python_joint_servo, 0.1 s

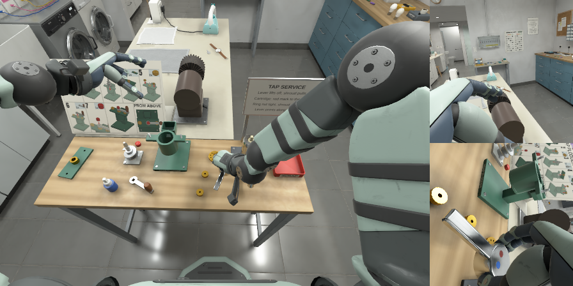R joints 132 -3 29 127 12 34 -40, 440 -35 85, 26 -19 -95, 63 78 2, 37, tips 13 16 104, 20 66 105, 5 65 105, -9 35 47. L joints 147 69 51 118 28 -1 -14, 527 183 373, 24 -73 -64, -97 -10 -24, 81, tips 13 11 103, 20 -89 104, 5 -89 105, -8 -34 55. Torso joints 820. Base. Head 0 53. Camera 128 3 644, 60 0 -80, 0 -100 0
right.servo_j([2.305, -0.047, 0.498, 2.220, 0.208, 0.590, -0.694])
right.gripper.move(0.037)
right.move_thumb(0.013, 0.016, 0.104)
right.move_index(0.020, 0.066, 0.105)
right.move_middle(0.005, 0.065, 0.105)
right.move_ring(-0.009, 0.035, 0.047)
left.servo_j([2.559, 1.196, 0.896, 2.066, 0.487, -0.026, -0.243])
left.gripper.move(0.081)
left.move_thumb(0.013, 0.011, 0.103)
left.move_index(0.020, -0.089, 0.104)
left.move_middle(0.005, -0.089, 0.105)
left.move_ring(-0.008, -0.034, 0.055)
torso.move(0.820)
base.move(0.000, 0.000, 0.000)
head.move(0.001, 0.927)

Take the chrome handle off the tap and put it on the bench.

right.servo_j([2.247, -0.103, 0.500, 2.194, 0.276, 0.640, -0.575])
right.gripper.move(0.022)
right.move_thumb(0.014, 0.036, 0.099)
right.move_index(0.019, 0.054, 0.103)
right.move_middle(0.005, 0.053, 0.102)
right.move_ring(-0.008, 0.035, 0.047)
left.servo_j([2.559, 1.195, 0.896, 2.067, 0.486, -0.025, -0.242])
left.move_thumb(0.013, 0.010, 0.103)
left.move_index(0.019, -0.089, 0.104)
left.move_ring(-0.009, -0.034, 0.055)
